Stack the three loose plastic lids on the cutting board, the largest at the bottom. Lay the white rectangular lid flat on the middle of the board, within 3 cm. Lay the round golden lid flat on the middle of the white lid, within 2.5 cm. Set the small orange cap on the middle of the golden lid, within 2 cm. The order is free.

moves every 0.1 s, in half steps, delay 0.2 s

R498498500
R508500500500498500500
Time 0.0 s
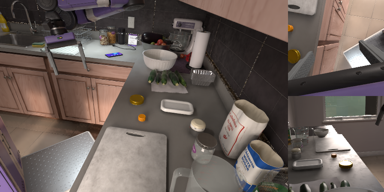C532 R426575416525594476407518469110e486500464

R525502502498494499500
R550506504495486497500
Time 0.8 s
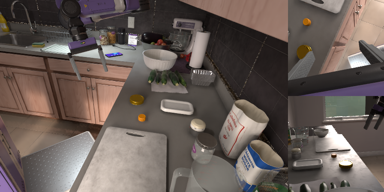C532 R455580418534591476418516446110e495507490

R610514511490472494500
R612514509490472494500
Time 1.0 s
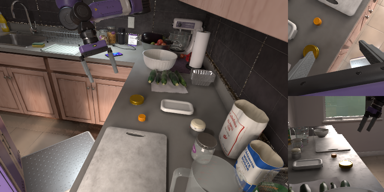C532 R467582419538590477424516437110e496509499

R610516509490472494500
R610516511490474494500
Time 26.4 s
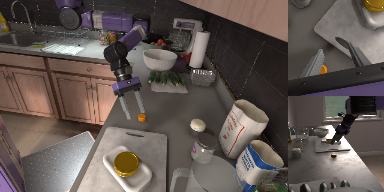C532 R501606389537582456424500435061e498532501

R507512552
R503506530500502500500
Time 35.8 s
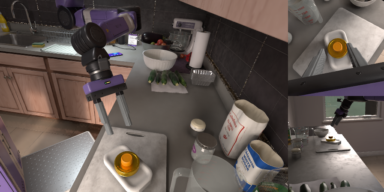C532 R488583339537581456424500435053e485522451

hold
hold
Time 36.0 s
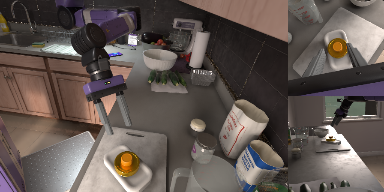C532 R488583339537581456424500435053e485522451

hold
hold
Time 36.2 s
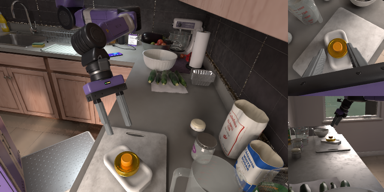C532 R488583339537581456424500435053e485522451

hold
hold
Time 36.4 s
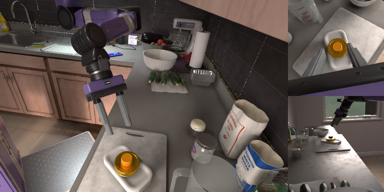C532 R488583339537581456424500435053e485522451

hold
hold
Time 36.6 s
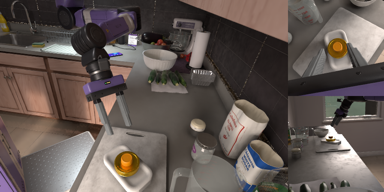C532 R488583339537581456424500435053e485522451

done
